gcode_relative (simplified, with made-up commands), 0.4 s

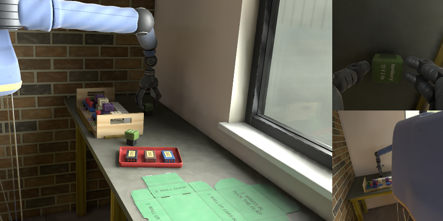R 942 -134 923, 0 1 -100, -96 28 1, 65, tips 0 -45 177, 15 43 178, -15 43 178. Base. Camera -558 -1624 1518, 71 64 -28, 68 -73 6

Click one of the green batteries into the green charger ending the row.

G91 G1 X0.2 Y0.5 Z-1.0 A0.0 B0.0 C0.0 S56.5
M100 (thumb) 0.0 5.2 0.0
M100 (index) 0.0 -4.7 -0.1
M100 (middle) 0.0 -4.7 -0.1
